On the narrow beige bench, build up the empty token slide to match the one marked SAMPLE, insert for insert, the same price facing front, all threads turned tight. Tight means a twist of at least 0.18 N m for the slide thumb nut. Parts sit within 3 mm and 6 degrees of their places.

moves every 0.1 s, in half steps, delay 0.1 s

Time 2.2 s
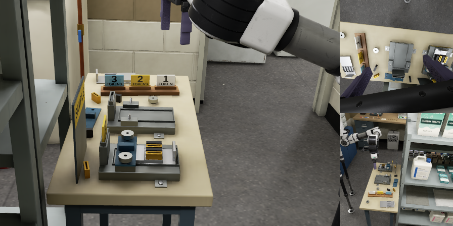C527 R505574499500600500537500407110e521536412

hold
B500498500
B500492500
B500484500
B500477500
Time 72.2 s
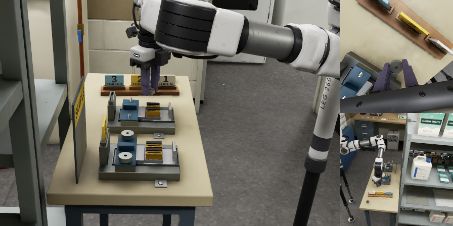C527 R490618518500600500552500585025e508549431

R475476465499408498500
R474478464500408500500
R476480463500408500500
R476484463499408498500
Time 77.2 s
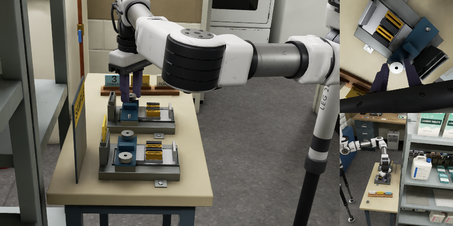C527 R480617502500600500448500414033e511560418

R500500500500384500500
R500500500500384500500
R500500500502384499500e500496500
R500500500502382499500
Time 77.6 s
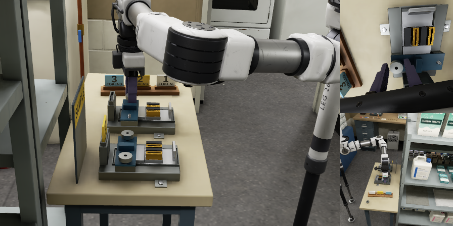C527 R480617502499600500532500405033e511557418

R500500500499382498500
R500500500499384498500
R500500500500384500500
R500500500500384500500
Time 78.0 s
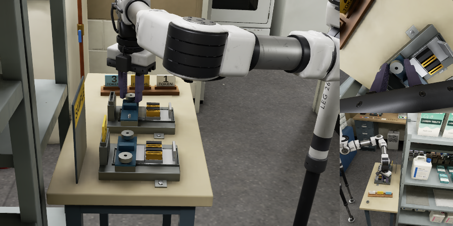C527 R480617502500600500593500464033e511556418

R500498500500384500500
R500500500500384500500
R500500500500384500500
R500500500500384500500
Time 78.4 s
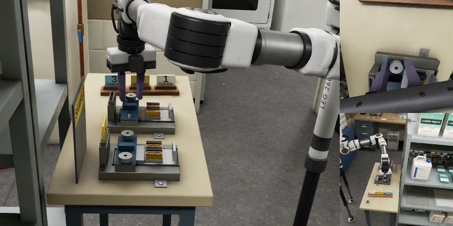C527 R480617502500600500588500548033e512552418

R500500500500384500500
R500500500500384500500
R500500500500384500500
R500498500502384499500
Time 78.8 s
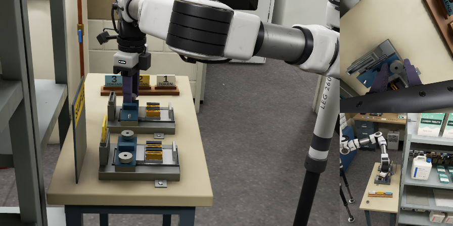C527 R480617502500600500519500598033e512547419

R500500500502384499500
R500500500499384498500
R500500500499384498500
R500500500500384500500
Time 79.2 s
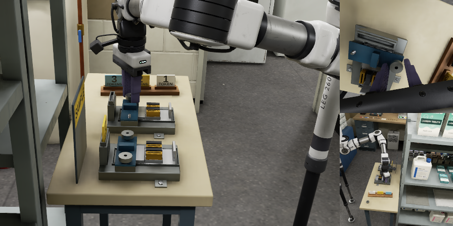C527 R480617503500600500437500578033e513542420

R500500500500392500486
R500500500500432500500e502490504
R500500500500474500500
hold
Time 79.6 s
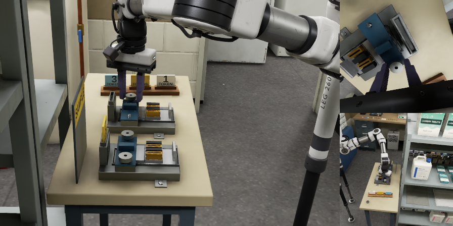C527 R480617503500600500403500526033e514538422

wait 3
R500500500500500500492
hold
hold
R500500500500548500500
R500500500500596500500
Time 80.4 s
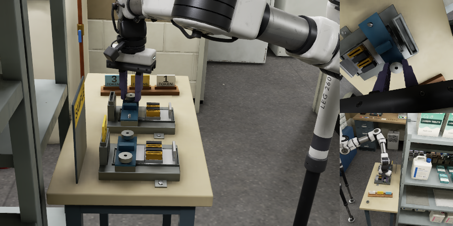C527 R480617502500600500403499525025e514538422

R500500500500614500500
R500500500500612500500
R500500500500584500500
R500500500500554500500
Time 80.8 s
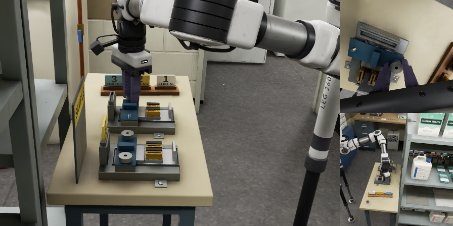C527 R480617502500600500448500586025e513543420

R500500500500542500500
R500500500500540500500
R500500500501538502500
R500500500501542502500
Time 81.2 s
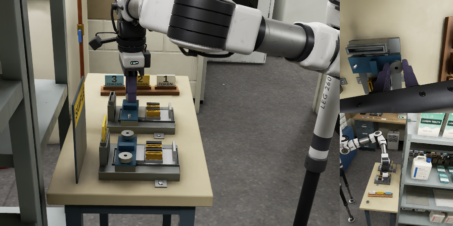C527 R480617502500600500483500598025e513545420

R500500500500570500500
R500500500500594500500
R500500500500582500500
R500500500500556500500
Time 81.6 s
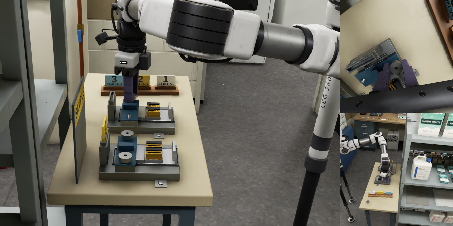C527 R480617502500600500532500595025e512548419

R500500500500540500500
R500500500500538500500
R500500500500538500500
R500500500500544500500
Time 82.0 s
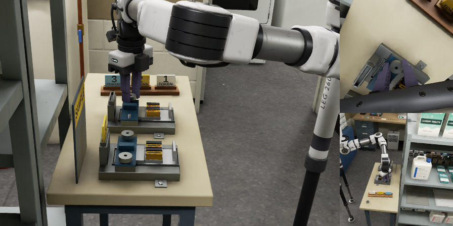C527 R480617502500600500564500577025e512549419

R500500500501570502500
R500500500501598502500e499520494
R500500500500612500500
R500500500500616500500
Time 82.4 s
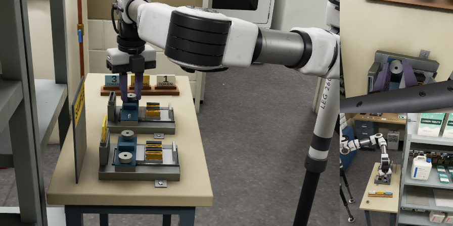C527 R480617502500600500594500535025e512552418

R500500500500618500500
R500500500500612500500
R500500500500584500500
R500500500500554500500
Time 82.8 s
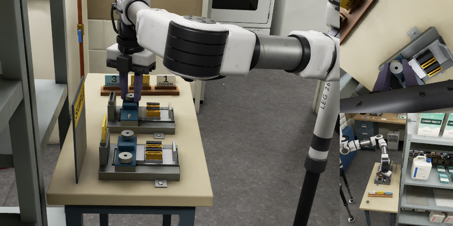C527 R480617502500600500588500452025e511555418

R500500500500542500500
R500500500500538500500
R500500500501538502500
R500500500501544502500
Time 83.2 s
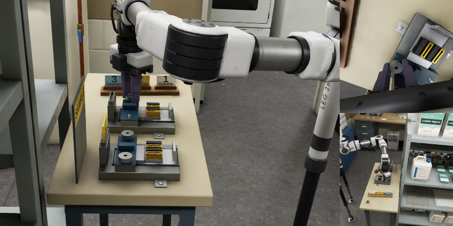C527 R480617502500600500565500424025e511556418

R500500500500570500500
R500500500500594500500
R500500500500580500500
R500500500500554500500
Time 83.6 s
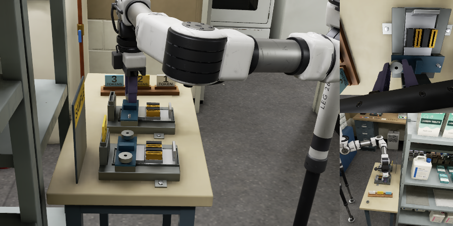C527 R480617502500600500519500402025e511558418

R500500500500542500500
R500500500500540500500
R500500500500538500500
R500500500500542500500
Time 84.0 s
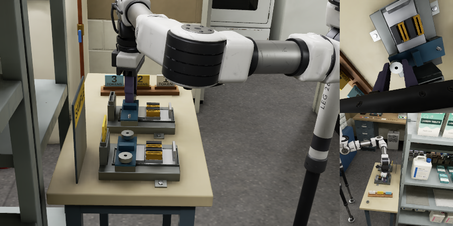C527 R480617502500600500483500401025e511559418

R500500500500570500500e499514498
R500500500500592500510
R500500500500566500508
R500500500502518499500
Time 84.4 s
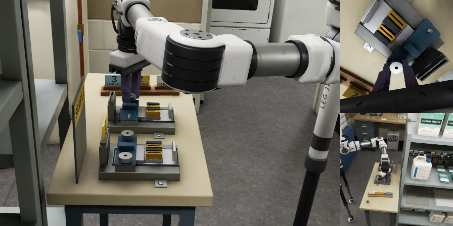C527 R480617502500600500438499422025e511561418

R500500500502456499500
R500500500500408500500
R502500499498386501500
R502500499500384500500
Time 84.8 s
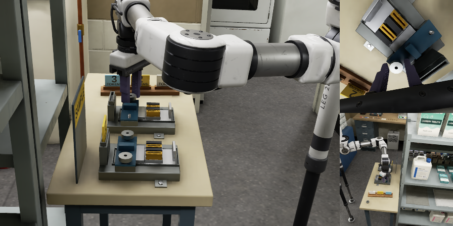C527 R480617502500600500458500409033e511560418

R500500500500384500500
R498500501499384498500
R500500500501384497500
R500500500502384499500
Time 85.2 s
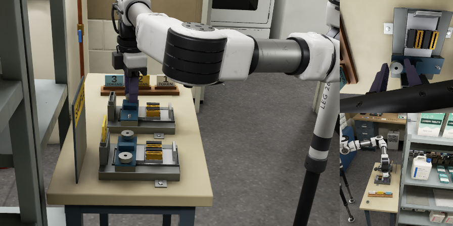C527 R480617502500600500543500410033e511557418

R500500500500384500500
R500500500500384500500
R500500500500384500500e501492502
R500500500499382498500
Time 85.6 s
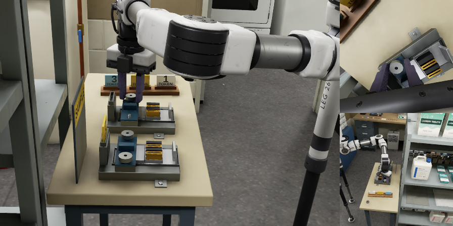C527 R480618502500600500597500474033e512554418

R500500500499382498500
R500500500500384500500
R500500500500384500500
R500500500500384500500
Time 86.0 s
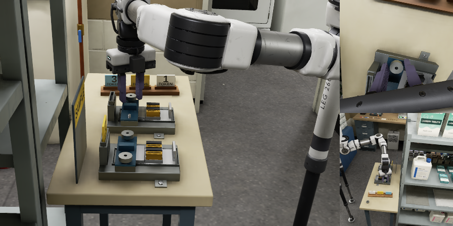C527 R480618502500600500581500558033e512552419

R500500500500384500500
R500500500500384500500
R500498500500384500500
R500498500499384498500
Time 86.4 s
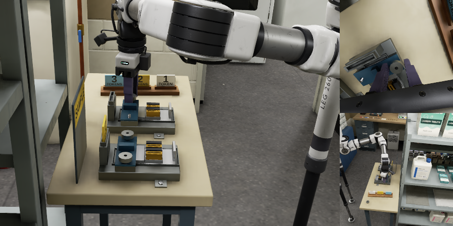C527 R480618502500600500508500600033e513547419

R500500500499384498500
R500498500500384500500
R500498500500384500500
R500498500500392500486
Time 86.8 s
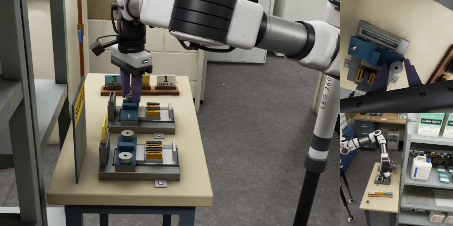C527 R480617502500600500429500570033e514542421

R500498500500432500500
R502500499500474500500
hold
hold
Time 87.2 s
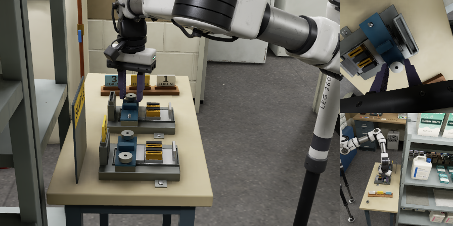C527 R480617502500600500403500525029e514538422

R500500500
hold
R500500500499500498492
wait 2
R500500500500550500500
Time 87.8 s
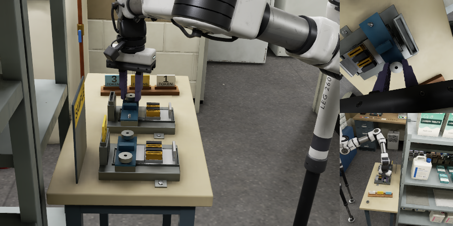C527 R480617502500600500403500525025e514538422

R500500500500598500500e493530490
R500500500500614500500
R500500500500616500500
R500500500500616500500
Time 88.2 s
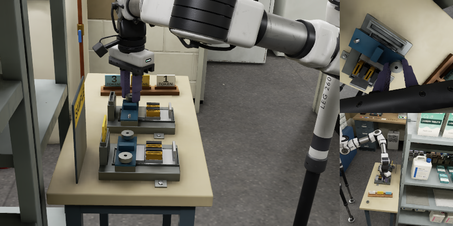C527 R480617502500600500432500573025e513542420

R500500500501616502500
R500500500501616502500
R500500500500616500500
R500500500500616500500
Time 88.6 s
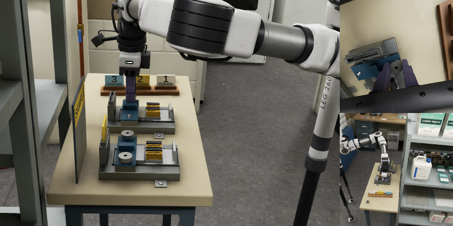C527 R480617502500600500512500599025e513547419

R500500500500618500500
R500500500500618500500
R500500500500616500500
R500500500500616500500
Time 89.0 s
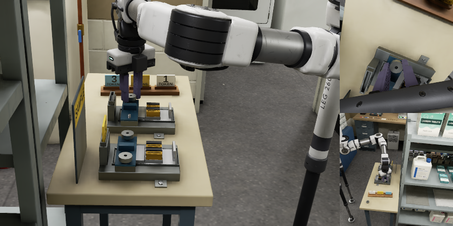C527 R480617502500600500584500554025e512551419

R500500500502616499500
R500500500502616499500e498522496
R500500500501616502500
R500500500501616502500
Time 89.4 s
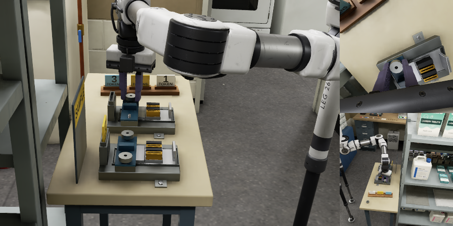C527 R480617502500600500596500471025e511555418

R500500500500616500500
R500500500500616500500
R500502500500618500500
R500502500501618502500
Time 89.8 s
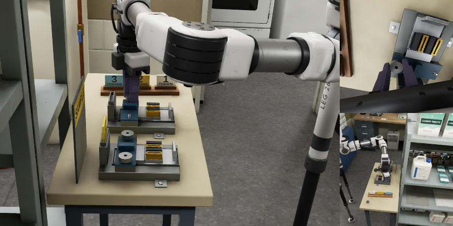C527 R480617502500600500539500408025e511558418

R500502500501616502500
R500502500500616500500
R500502500500608500510
R500502500500568500508e499516498
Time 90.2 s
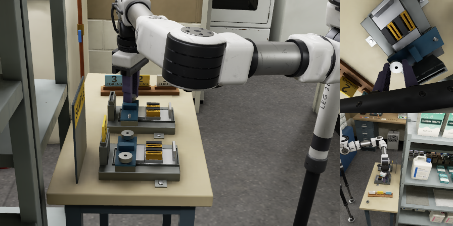C527 R480617502500600500454500411025e511560418

R500502500500518500500
R500500500500456500500
R502500499500408500500
R500500500500388500500
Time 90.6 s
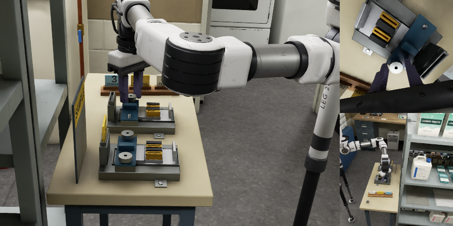C527 R480617502500600500441500419034e511561418

R500500500500384500500
R500498500499384498500
R500500500501384497500
R500500500500384500500
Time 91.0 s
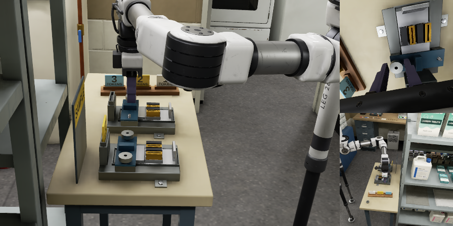C527 R480617502500600500522500402033e511559418

R500500500500384500500
R501500502500384500500
R500500500500384500500
R500500500500384500500
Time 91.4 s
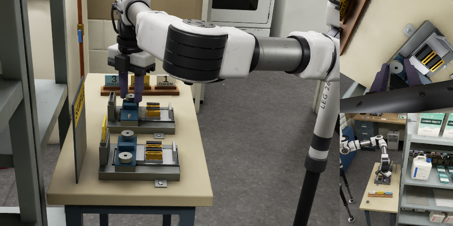C527 R480617502500600500589500454033e511556418

R500500500500382500500
R500500500500384500500
R500500500500384500500
R500500500500384500500
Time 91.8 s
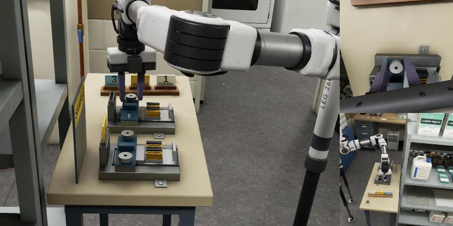C527 R480617502500600500592500539033e512553418

R500498500502384499500
R500498500502384499500
R499500498499384498500
R500502500499384498500
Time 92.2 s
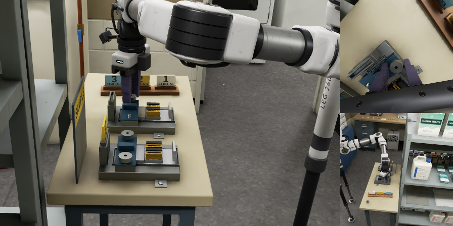C527 R480617502500600500530500595033e512548419

R500500500500384500500
R500498500500384500500e504480505
R500496500500384500500
R500498500499384498500
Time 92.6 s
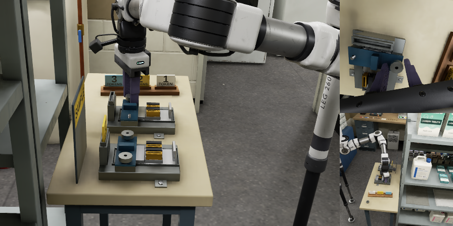C527 R480617502500600500446500584033e513544420

R500500500499392498486
R500500500500430500500
R500500500500474500500
hold
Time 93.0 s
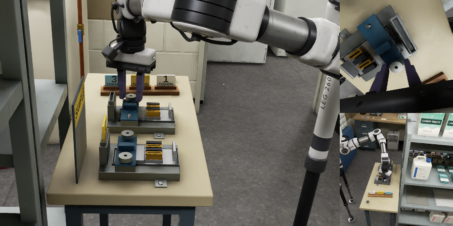C527 R480617502500600500404500527033e514539421

hold
hold
R500500500500500500492
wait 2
R500500500500548500500
R500500500500598500500
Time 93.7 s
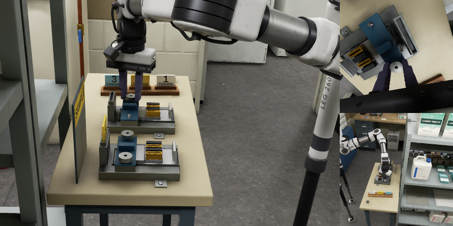C527 R480617502500600500403500525025e514539421

R500500500500616500500
R500500500500616500500
R500500500501616502500
R500500500501616502500
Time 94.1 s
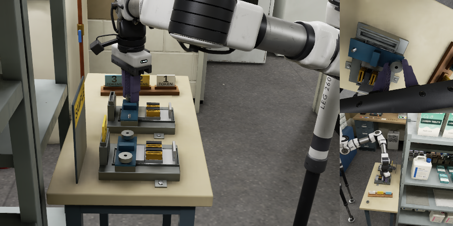C527 R480617502500600500450500586025e513544420

R500502500501616502500e495530494
R500502500500616500500
R500502500500616500500
R500502500500616500500
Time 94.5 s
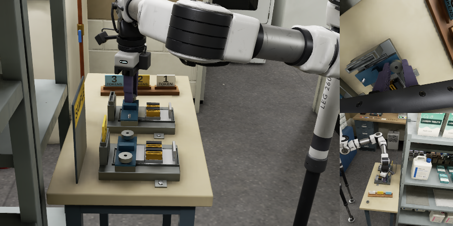C527 R480617502500600500534500594025e512549419

R500502500500616500500
R500502500500616500500
R500502500500616500500
R500502500500616500500
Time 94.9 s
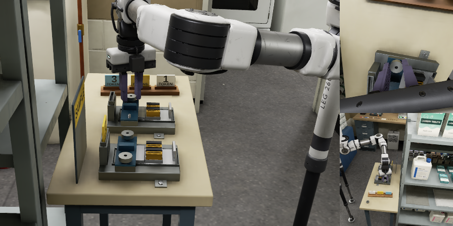C527 R480617502500600500594500535025e512553418

R500502500500616500500
R500502500503616501500
R500502500503616501500
R500502500500618500500
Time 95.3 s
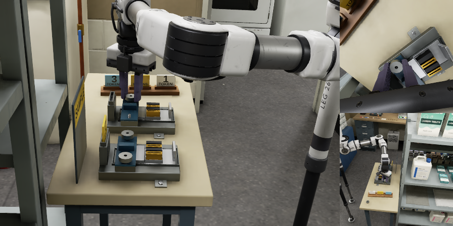C527 R480617502500600500587500451025e511556418

R500502500500618500500e499516498
R500502500501616502500
R500502500501616502500
R500502500500616500500
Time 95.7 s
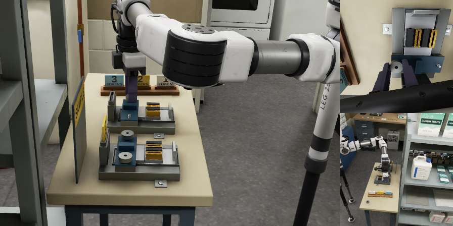C527 R480617502500600500518500402025e511559418

R500502500500616500500
R500502500500608500510
R500502500500568500508
R500502500500518500500
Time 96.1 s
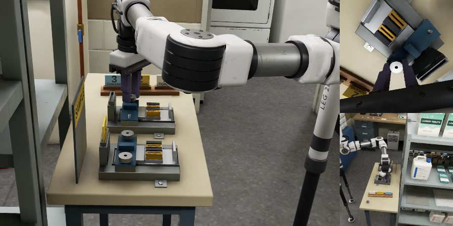C527 R480617502500600500438500421025e511561418

R500502500500456500500
R500500500500408500500e501498497
R500498500500388500500
R500500500500384500500
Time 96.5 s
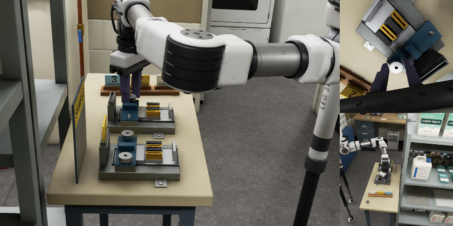C527 R480617502500600500458500409033e511561418

R500500500500384500500
R500500500500384500500
R500500500500384500500
R500500500500384500500
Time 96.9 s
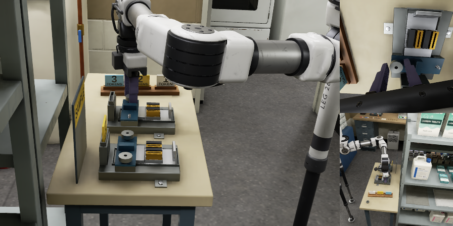C527 R480617502500600500543500410033e511558418

R500500500499384498500
R500500500501384497500
R500500500500384500500
R500500500500384500500
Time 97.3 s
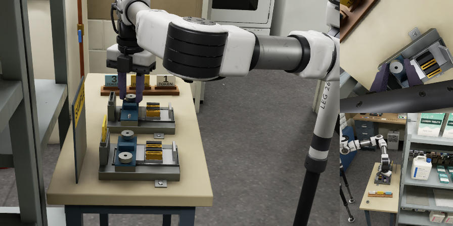C527 R480617502500600500597500474033e511555418

R501500502500384500500e502492499
R500500500500382500500
R500500500500384500500
R500498500500384500500
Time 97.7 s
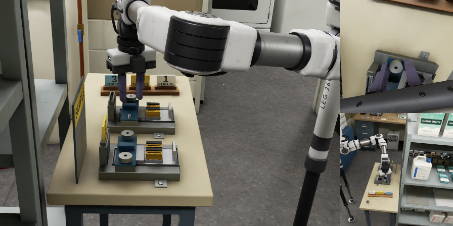C527 R480618502500600500582500558033e512553418

R500500500500384500500
R500500500500384500500
R500500500499384498500
R500500500500384500500
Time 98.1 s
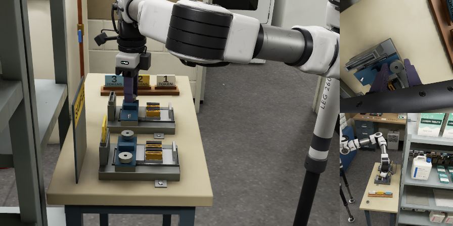C527 R480617502500600500508500600033e512548419

R500500500500384500500
R500500500500384500500
R500498500500384500500
R500500500500392500486
